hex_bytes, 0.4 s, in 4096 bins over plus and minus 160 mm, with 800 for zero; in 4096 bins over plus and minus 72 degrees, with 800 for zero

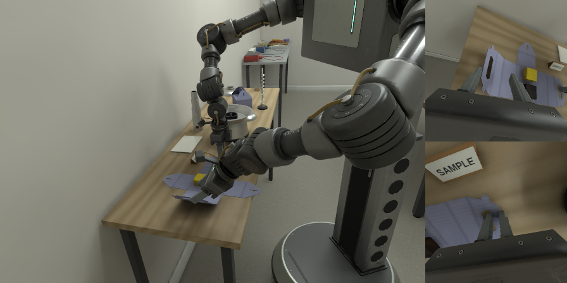R -10 564 977, 0 100 0, 32 0 95, 15. L -82 489 648, -63 70 33, 31 -16 94, 60. Base. Camera 576, -4 45 89, 100 9 0

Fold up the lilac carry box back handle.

800800800800800800E8185599B7A186A80785F74B800800800
